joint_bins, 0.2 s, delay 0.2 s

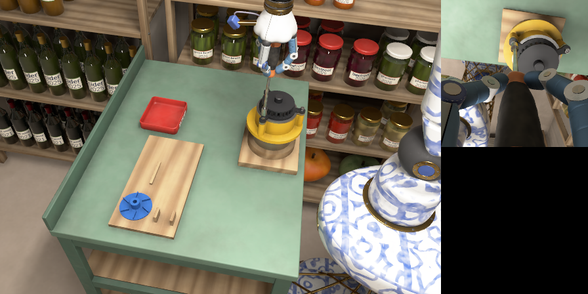R joints 14 4 -14 103 0 73 84, 395 -180 327, -2 -2 -100, -37 -93 2, 19, tips 0 -15 146, 17 10 146, -15 9 146. Torso joints 587. Base. Camera 386 595 879, 10 -67 -73, -98 -18 3

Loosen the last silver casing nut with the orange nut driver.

126 129 123 126 133 129 207 6 128 128 128 128 128 128 128 128 128 128 128 128 128
